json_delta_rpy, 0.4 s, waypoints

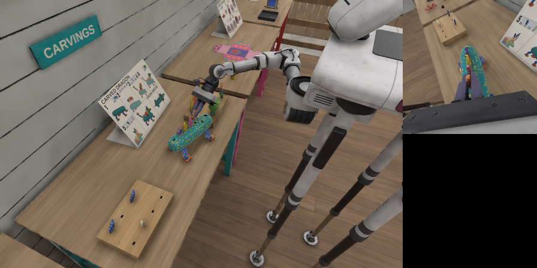R 666 84 194, 12 70 -70, 98 -18 -1, 7. Base. Camera 217 803 933, 34 -60 -72, -86 -51 2

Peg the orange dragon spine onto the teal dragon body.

{"arm": {"position": {"x": 0.0, "y": 0.0, "z": -4.0}, "rotation": {"roll": 0.0, "pitch": -0.1, "yaw": 0.0}, "grip": 0.00}, "base": {"forward": 0.2, "left": 0.0, "turn_left": 0.0}}
